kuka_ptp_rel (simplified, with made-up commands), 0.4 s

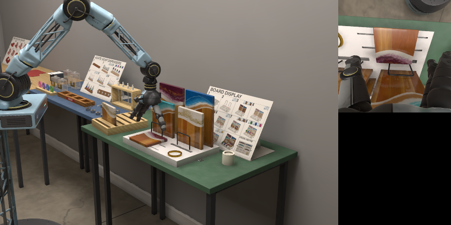R joints 15 38 24 104 -23 44 -104, 712 24 123, -2 -2 -100, -57 82 0, 152, tips 0 -103 171, 30 122 160, 0 101 174, -30 124 158. Torso joints 527. Base. Camera 595 -2060 812, 10 95 -29, 99 -10 0

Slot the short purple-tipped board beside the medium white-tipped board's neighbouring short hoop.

PTP_REL {A1 -0.70, A2 1.68, A3 -0.74, A4 0.23, A5 -0.85, A6 -1.66, A7 0.84}
